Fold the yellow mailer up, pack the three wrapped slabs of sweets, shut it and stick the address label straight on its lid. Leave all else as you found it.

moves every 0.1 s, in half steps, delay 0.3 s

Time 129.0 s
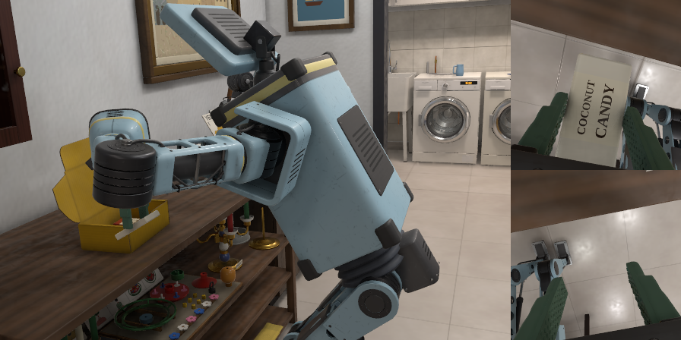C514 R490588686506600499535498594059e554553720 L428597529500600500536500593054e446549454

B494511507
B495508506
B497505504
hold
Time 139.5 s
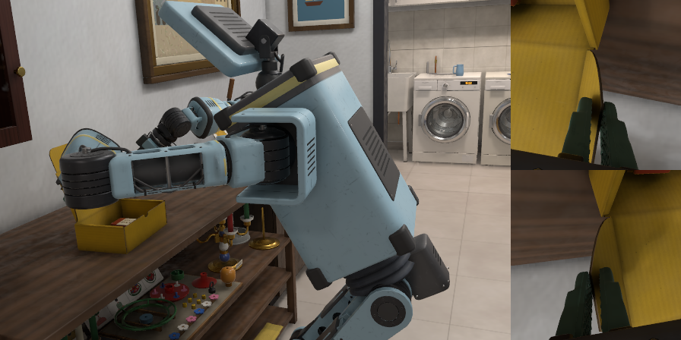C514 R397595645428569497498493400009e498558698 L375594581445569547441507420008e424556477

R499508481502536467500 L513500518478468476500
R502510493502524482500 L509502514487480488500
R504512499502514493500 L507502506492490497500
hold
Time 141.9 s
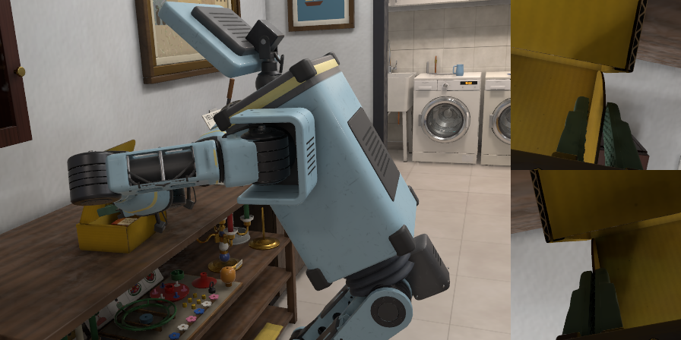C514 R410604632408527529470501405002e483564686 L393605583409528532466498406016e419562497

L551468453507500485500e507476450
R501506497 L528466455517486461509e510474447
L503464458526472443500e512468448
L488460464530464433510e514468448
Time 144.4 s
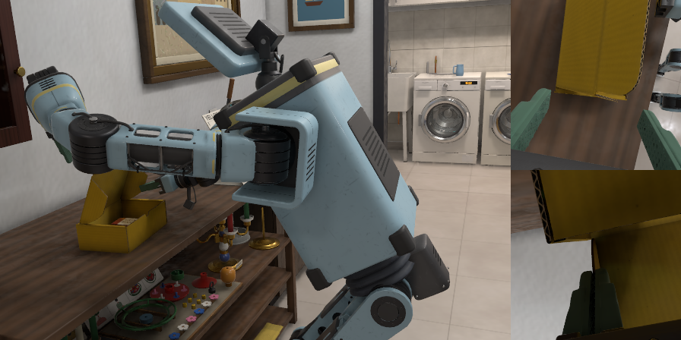C514 R410604632408526529470501405002e483564685 L387570582519593532593494463085e419546506

hold
L489536493e498512490
L479574484e497534482
L473592480e495542482
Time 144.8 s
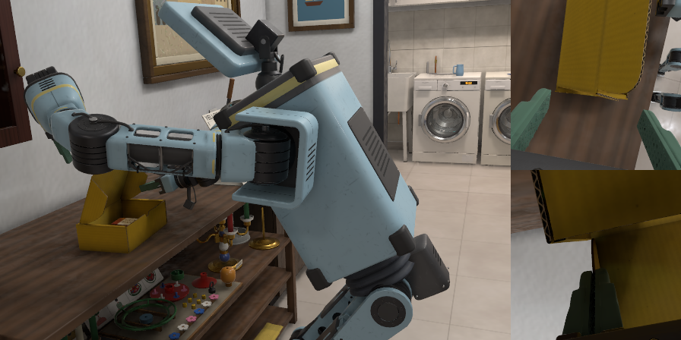C514 R410604632408526529470501405002e483564685 L387570582519593532593494463085e419546506

L474588482
L475592484
L477580491
L492558514
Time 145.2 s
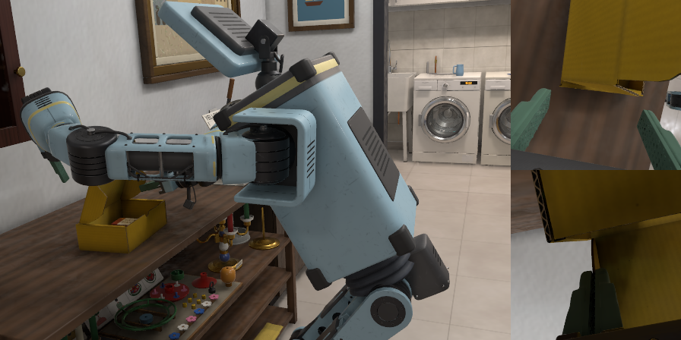C514 R410604632408526529470501405002e483564685 L383585579519593532593494463085e419551503

L505528536
L510508539
L508502527
L505500518
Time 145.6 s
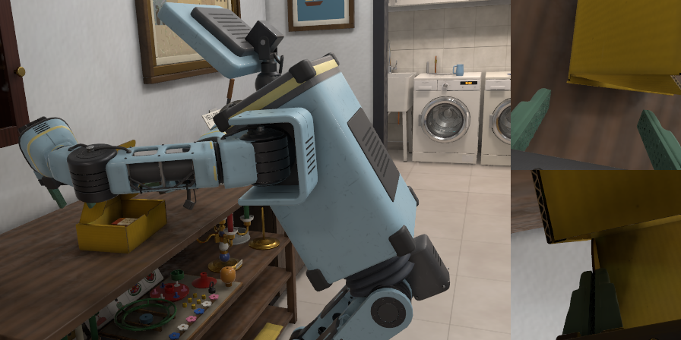C514 R410604632408526529470501405002e483564686 L380599581519593532592494463085e418560505

L502500512
R503504501
R501502502 L501500504
R503504501504500500500 L503502501
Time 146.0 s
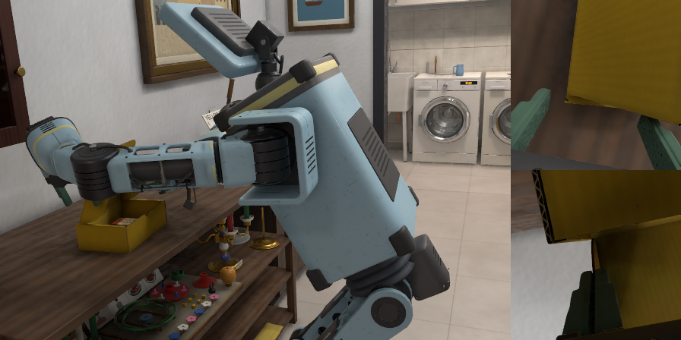C514 R410604632408526529470501405002e483564686 L381600585519593532593494463085e419560508

R504508500505500507500 L504506500
R504512500506502511500 L506510500
R504512499507502512500 L508512499
R504514499507502512500 L507514497
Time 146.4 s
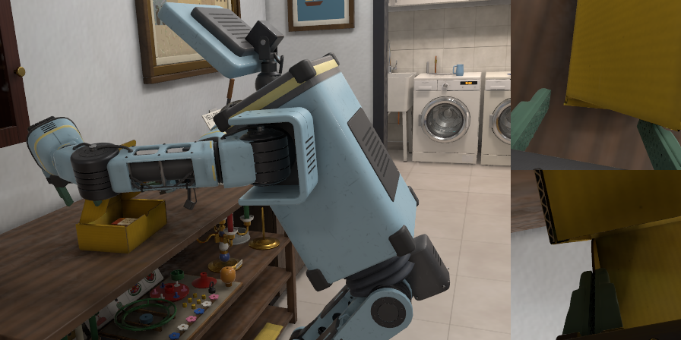C514 R410605632407524529471501404002e483565686 L382600585519593532592494462085e418561508

R504514499509500514500 L507512497
R504512499509500512500 L506510498e501500491
R504510499505500509500 L504508500e500498496
L503506501
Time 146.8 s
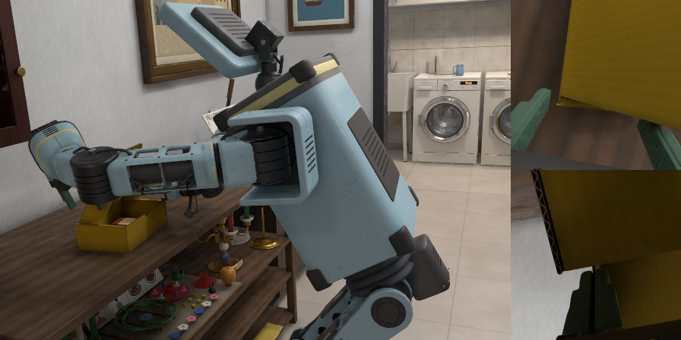C514 R411607632406514530470501405002e482568684 L383603585519593532593494463085e419562506

L502504499
hold
hold
L495476482501498497500
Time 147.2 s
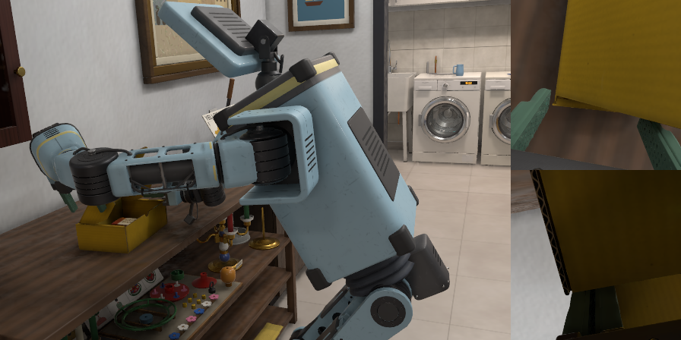C514 R411608632405507530470502405002e482571683 L384604585519593532592494463085e419562505

L492448467500496496503
L493418471502494495500
L501400485502494493500
L503390492503494490500e501446508
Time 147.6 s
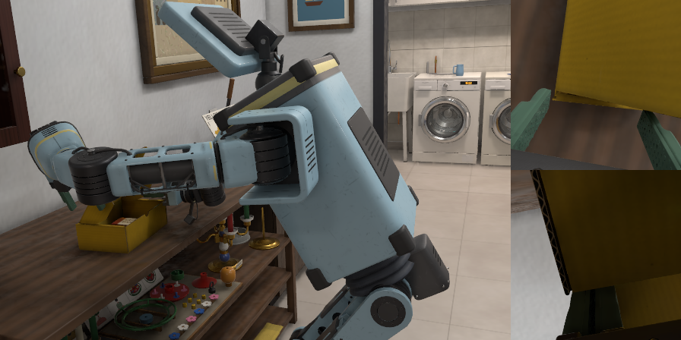C514 R411608632405507530470502404002e482571683 L384601582520592532593493463086e419562504

L505394502502494489500e505444518
L515420533501494491500e501454542
L526452567500496494503e505472558
L530480591e507484570
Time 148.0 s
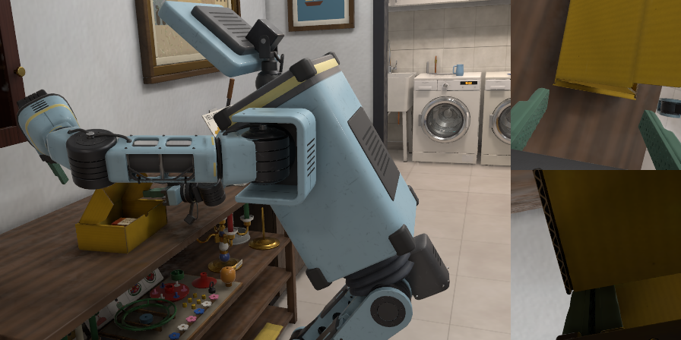C514 R411608632405507529471502404002e482571683 L384579579524591535594488467088e419553503

L529498600e511488575
R500504500502502499500 L531512604
L535512598
L541522557
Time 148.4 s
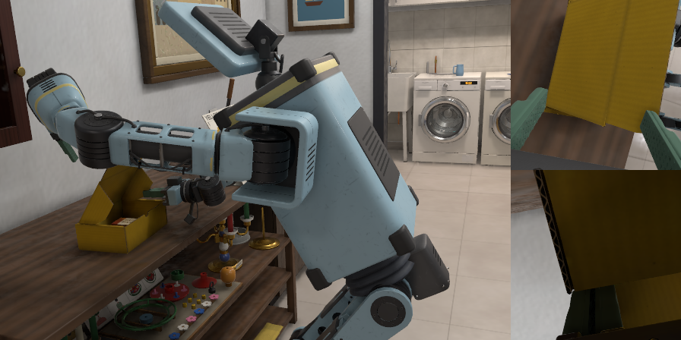C514 R411608632405507529471502404002e482571683 L389570594527590536594484469091e420545514

L543534507
L539546483
L530552484
L520558490
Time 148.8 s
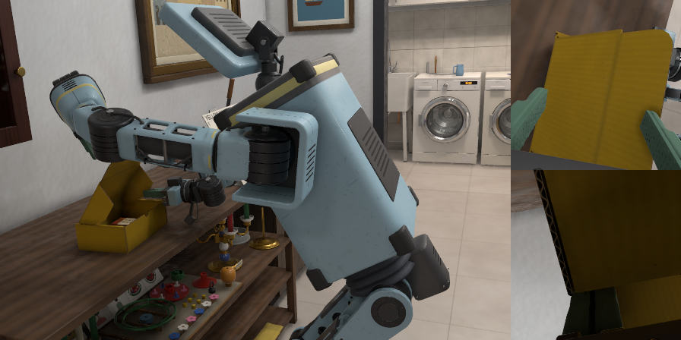C514 R412608632405507530470502404002e482572683 L398574610527590535594484469091e422546528

L507560495
L496558500e499524492
L485554501e500520500
L480546503e501516504
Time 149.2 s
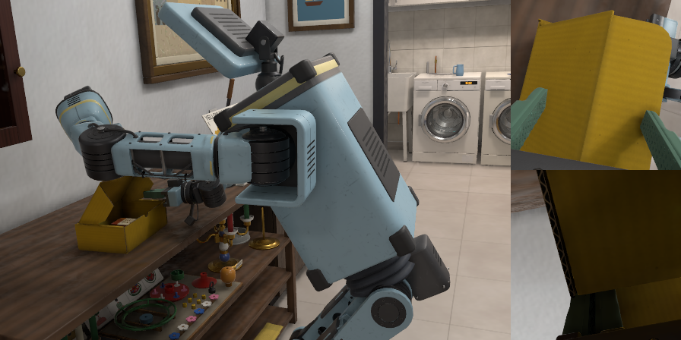C514 R412609632405506530470502404002e482572683 L404584607527589536594484470092e420553519

R498500501 L480538503499500503481
L490526502
L497518499501500502500
L499512498
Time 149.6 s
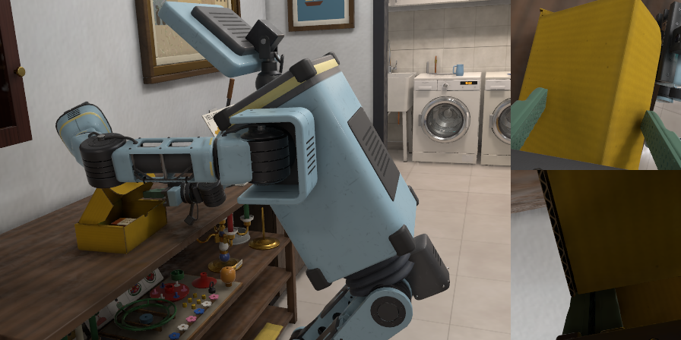C514 R412609632405507530470502404002e482572683 L401593608527589536594484469091e420557520

hold
hold
hold
hold
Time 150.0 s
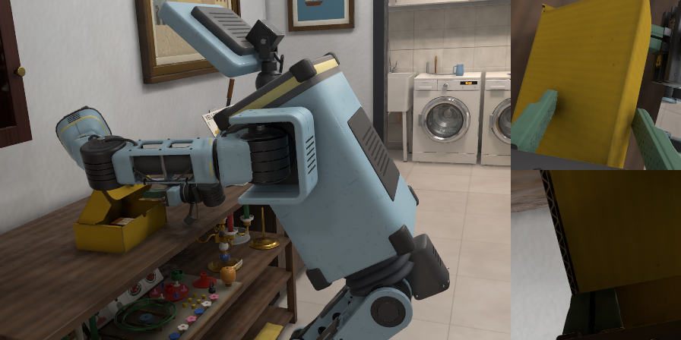C514 R411609632405507530470502405002e481572683 L401595608527589536594484469073e420559520

hold
R500500500502500499514
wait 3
R523496498500500500504
R565490490
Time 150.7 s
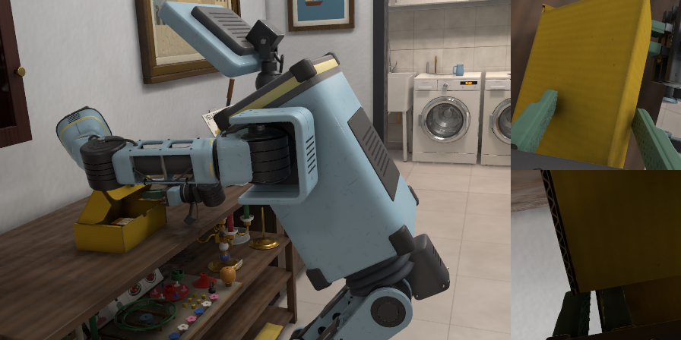C514 R411609632405507530470503405016e481572683 L401595608527589536594484469073e420559520

R586484512491500504504e541516536
R576480554474500510500e592522572
R567484586461498517503 L499512496501502508497
R571496591455498522500 L502522493507506523500
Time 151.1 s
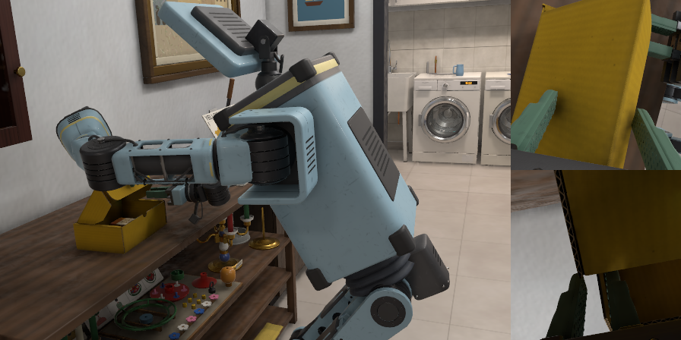C514 R420607631405507530470502405024e485573686 L401595608526589536594485469073e420559520

R577504584448496522500 L505532490511506534495
R579510579446496522500e643488550 L505534490513502540500
R579512579446498522505e648486536 L507534491513500540496
R579512579446498522500e653482521 L508534493511502534500
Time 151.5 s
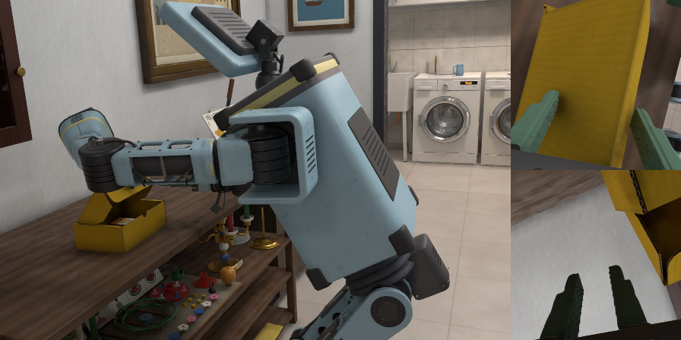C514 R434605646404504528472475407027e506575700 L401597608520590538594493467071e419560516

R581512583447498524503 L508530493509502529497
R581514583447496524500 L506528493506500521500
R580514581446496522500 L508526493503500507503
R579512579448498520500 L508524493496500491500
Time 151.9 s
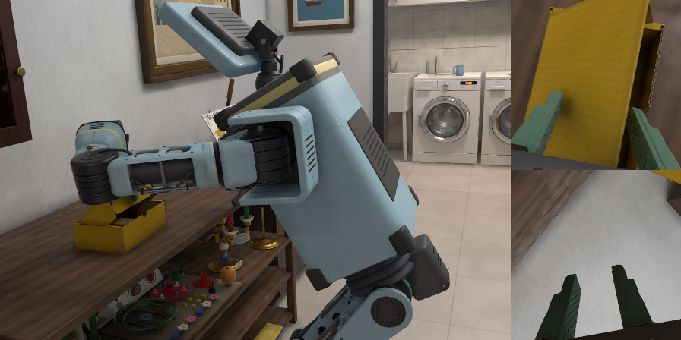C514 R451607663403498525482437424032e539572708 L403603607495588547592523467063e419563505

R580512581446498522505 L514520491491500478525
R579512583445498523500 L525520488485500465500
R561510565458498518500 L527520487486500469526
R529504532 L525528488491500482500
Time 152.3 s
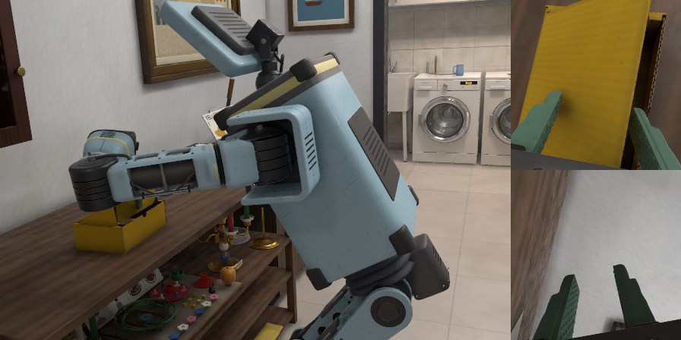C514 R469610680404491525497411454035e564563706 L405607606488586550590531468065e419565502

R505502507494500502500 L518532491e502512493
L511532494499500496500e500508496
L505526496
L503522497
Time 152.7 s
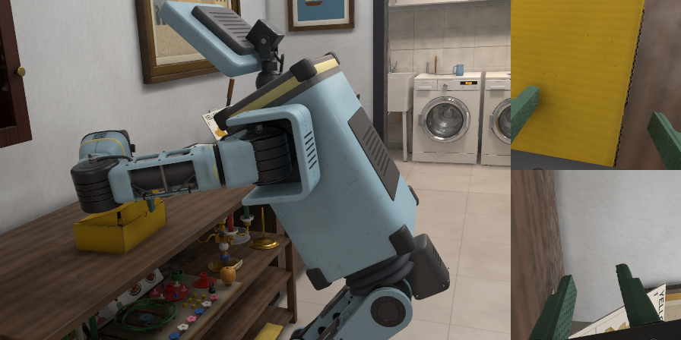C514 R481611693405486526510402481040e573557703 L410610604504590544593512467106e419567504

L503518497
hold
L504490488497500497477
L508448471492500497500
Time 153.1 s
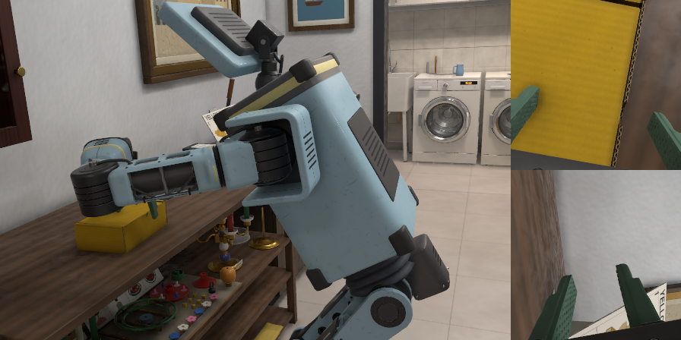C514 R481612693405486526510402482040e573557703 L411614604504590544594512467106e419568503

L512424442489500498462
L520436407484500497500
L526458383482500498470e511460417
L526466377480500499500
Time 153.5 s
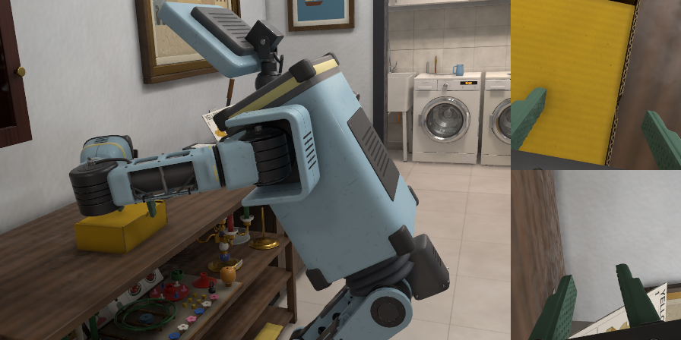C514 R481612693405486526509402482040e573557703 L412610601505591542594511467086e419566501

L528466376478500500472
R500500500 L529466378478498500500
L528464378480498499472
L528464376480500497500e539472417
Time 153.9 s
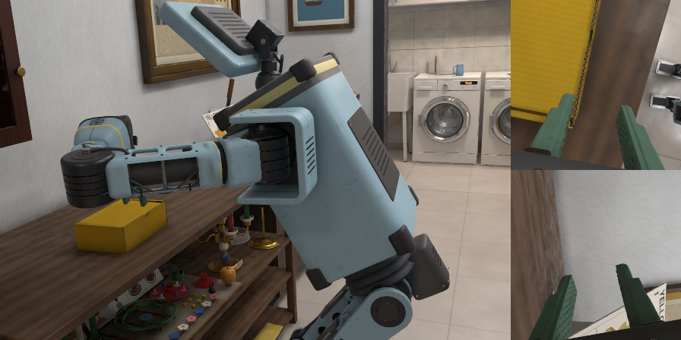C514 R481611693405486526510402481040e573557703 L417599579505595531594507466041e421557485

L521472404482500498500
L510486453
hold
hold
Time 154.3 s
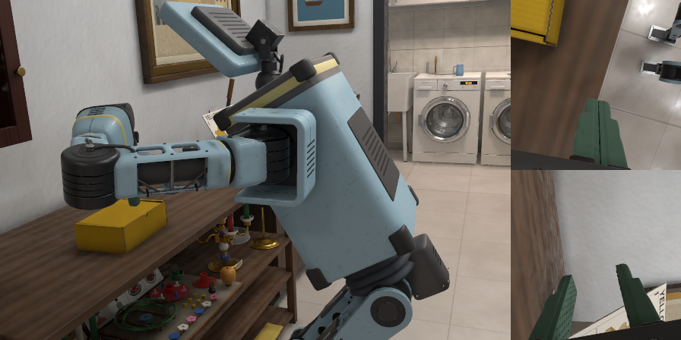C514 R481611693405486526510402482040e573557703 L423592553505598517594502466000e428552468

hold
hold
hold
R499500498 L502500499
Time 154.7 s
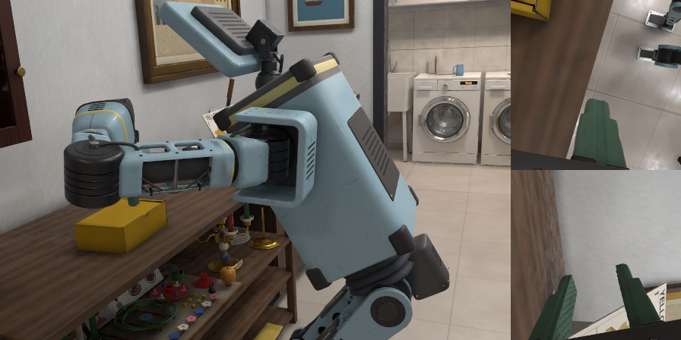C514 R481611693405486526510402482040e573557703 L424590547505599513594500466000e430551464

hold
hold
hold
hold
B500498499
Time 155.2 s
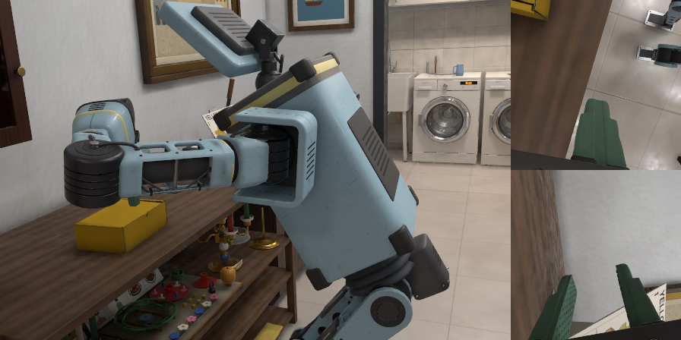C514 R481611693405486526510402482040e573557703 L424590547505599513594500466000e430551464

B501495499
B501492498
B501490498
B501488497
B501486496
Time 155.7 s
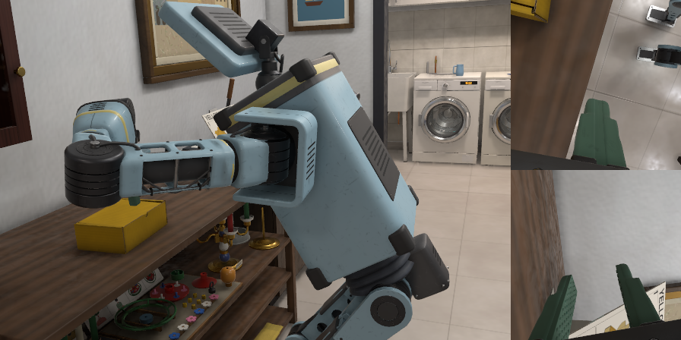C514 R481611694405486527509402481040e573557704 L425590548505599513594500466000e430551465

B501484496
B502482495
B502479495
B502477494
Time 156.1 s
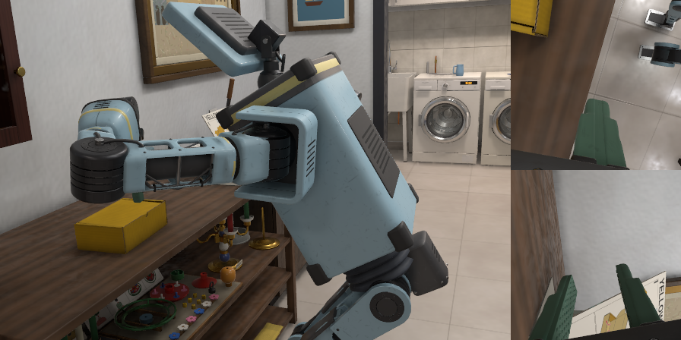C514 R484611700405486528509402481040e576557709 L426590555505599513594500465000e430551471

B502475494
B503473493
B503472493
B503470492
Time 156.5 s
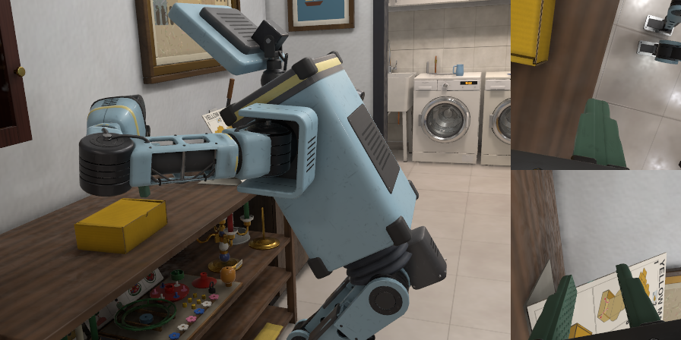C514 R488611710405486529509402481040e580557717 L428590566505599513593500464000e431551481

B503468492
B503467491
B503465491
B503465491
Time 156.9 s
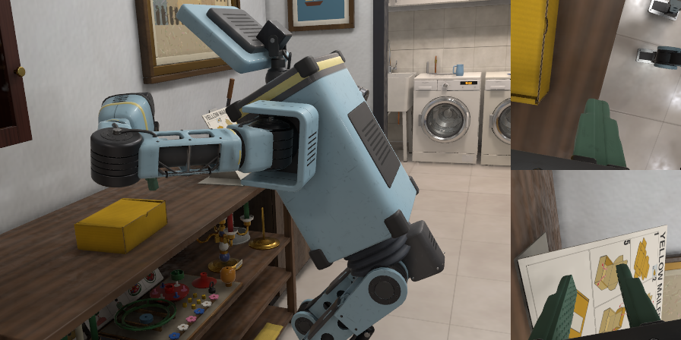C514 R494611723406486531508402481040e586557727 L431590580506599513592500462000e432551496

B503463491
B504462490
B504462490
B504461490
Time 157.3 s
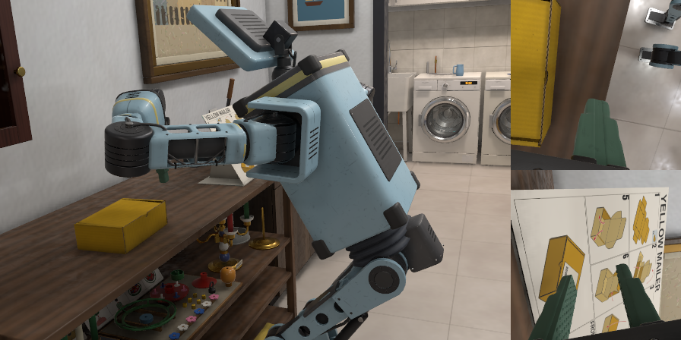C514 R502611739407486534508402481040e594557741 L435590598506599513591500459000e434551513

B503460490
B503460490
B504460490
B504459489
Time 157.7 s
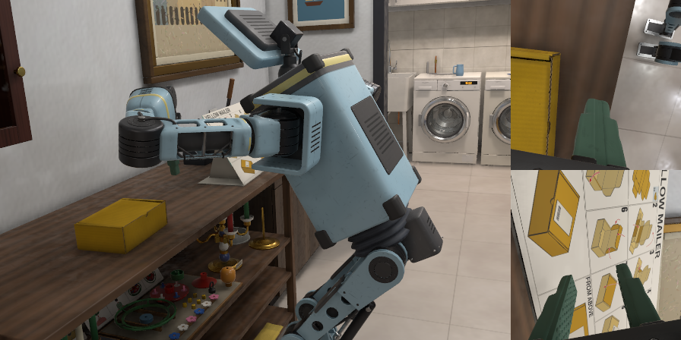C514 R511611757408486536507402481040e603557755 L439590618506599512590500456000e436551533

B504459489
B504459489
B504460490
B503461490
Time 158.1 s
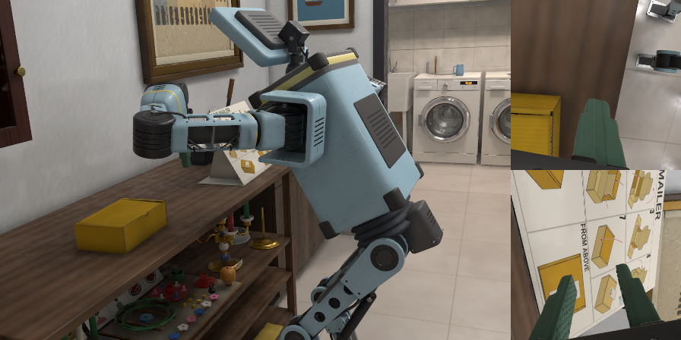C514 R522611775409486539507402480040e613557770 L445590638507599512589500454000e439551553

B503461490
B503461490
B504462491
B504464491
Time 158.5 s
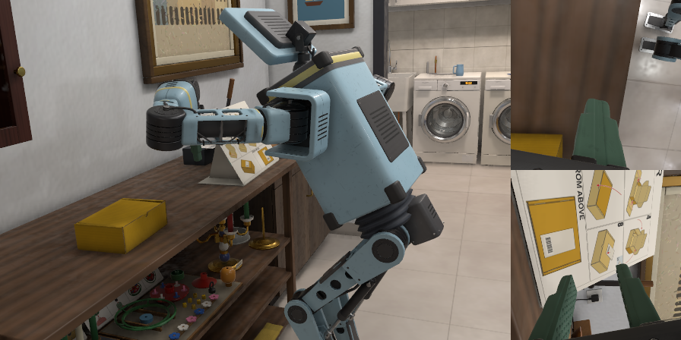C514 R532611792410486542506402480040e624557785 L452590658507599512587500451000e443551573

R499500498 B503465491
B503467491
B503468492
B503469492
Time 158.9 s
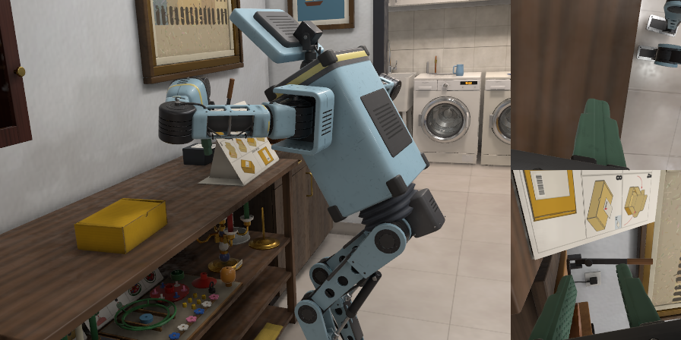C514 R544611810412486545506402480040e636557801 L459590678507599512585500448000e448551596

B503470492
B503472493
B502475494
B502477494
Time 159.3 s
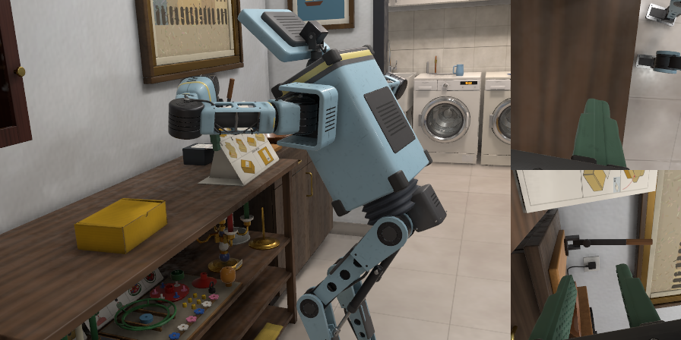C514 R553611823413486547505402480040e645557812 L465590693508599512584500446000e452551611

B502478494
B502480495
B502482495
B501485496
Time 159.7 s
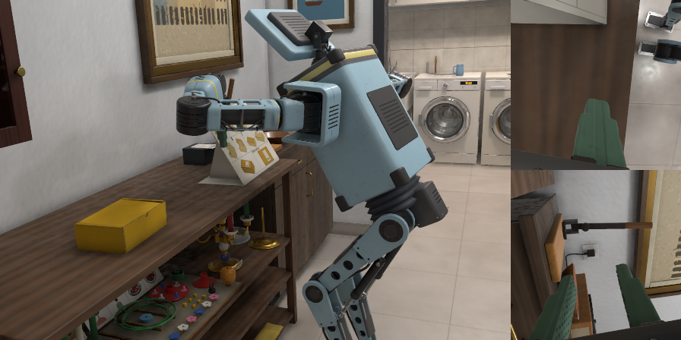C514 R559611831414486549505402480040e650557818 L469590703508599511583500445000e454551620

B501487497
B501489497
B501492498
B501494499
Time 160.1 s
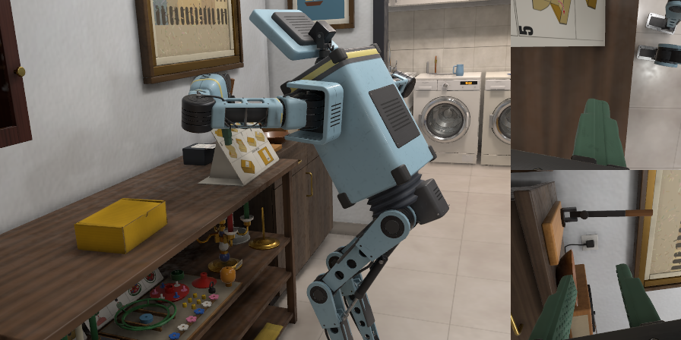C514 R565612838414486550505402480040e656557824 L473590712508599511583500444000e457551629

hold
hold
hold
R459490505499486498500
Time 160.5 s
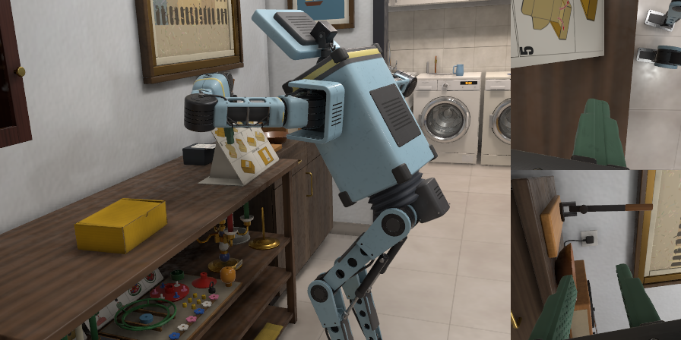C514 R567611842415486550504402480040e658557827 L474590715508599511582500443000e458551634

R421480513496470498500
R404476517496464498500
R403474516498464497500
R405474515496464495500
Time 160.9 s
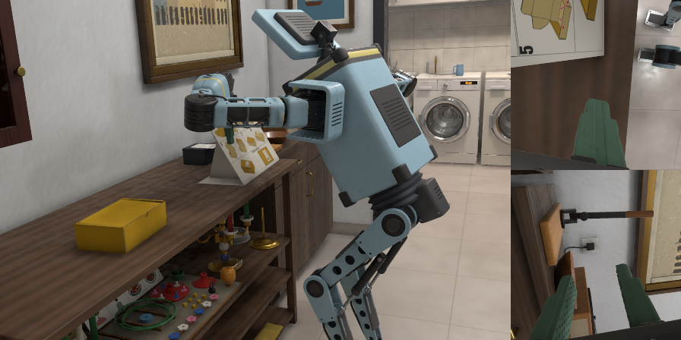C514 R561610842411486544506402481040e658557828 L474590715508599511582500443000e458551634

R406474513495464496500
R406476513495466496500
R406476516496466495500
R408474517498466497500
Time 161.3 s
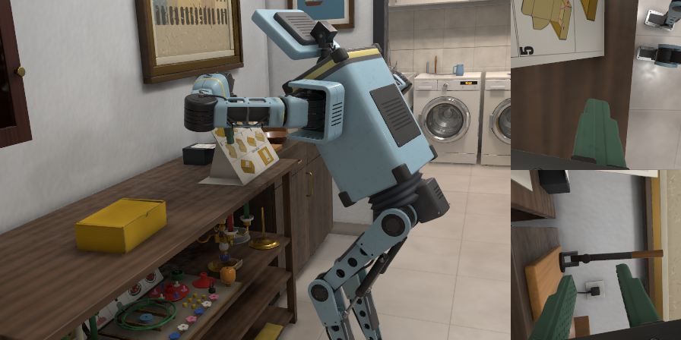C514 R540604845402489519508402485040e653559831 L474590715508599511582500443000e458551634

R408474517496466498500e425512532
R409476514495466496500
R408478510496466495500
R412486502495466496500
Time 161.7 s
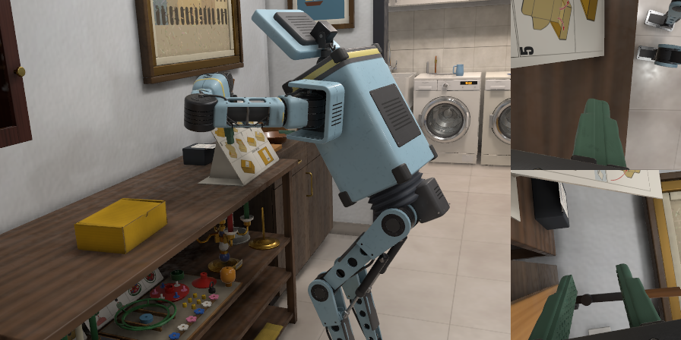C514 R520598848401491493510401489040e642563837 L474590715508599511582500443000e458551634

R415494492495468496500
R417504484493480487500
R419514480489494478500
R423522472488500474500e428478500
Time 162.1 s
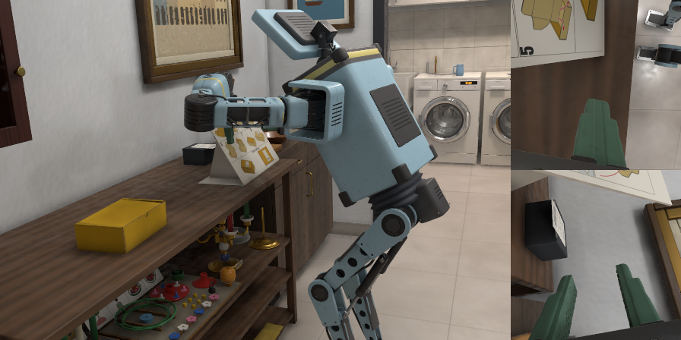C514 R501594849406492467510401495040e621565843 L474590715508599511582500443000e458551634

R427530467488502474500e426474497
R427532464488502474500e428482493
R430536462490502475500
R432534460490502475500
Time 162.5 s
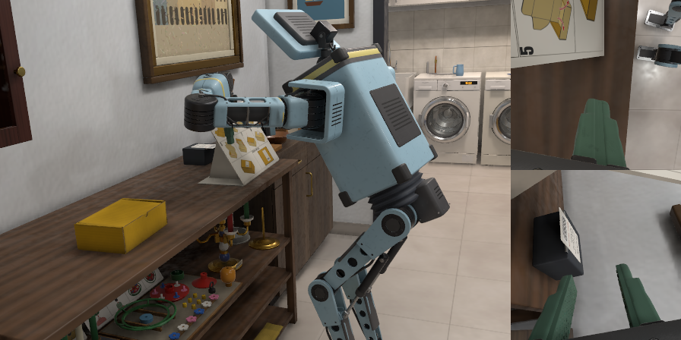C514 R483598844408504461494400503040e603563844 L474590715508599511582500443000e458551634

R436532462491502477500e422480480
R459520478494500485500
R487506492
hold
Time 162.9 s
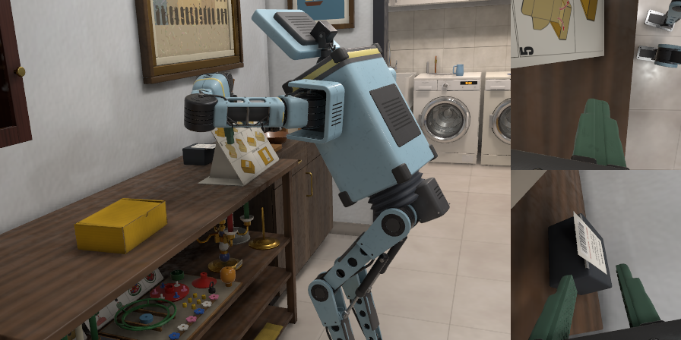C514 R468605836410518461476404511040e587560842 L474590715508599511582500443000e458551634

hold
hold
hold
R471522474505500511500
